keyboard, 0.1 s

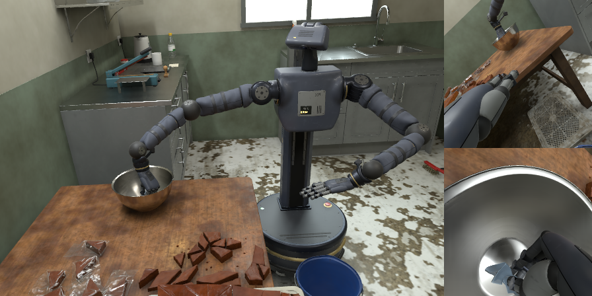R -369 796 1253, -44 90 5, 83 43 -36, 0, tips 15 33 124, 21 47 124, 4 46 125, -13 47 121, -28 49 109. L 378 779 1136, -27 96 3, 96 28 -11, 30, tips 56 -104 74, 27 -143 97, 4 -154 102, -18 -145 98, -40 -123 85. Camera 1433, -2 42 91, 100 5 0

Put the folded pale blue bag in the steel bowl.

R> z11 thumb -1 -5 1 index 1 10 1 middle 0 11 1 ring -1 9 0 little 0 6 1 L> x1
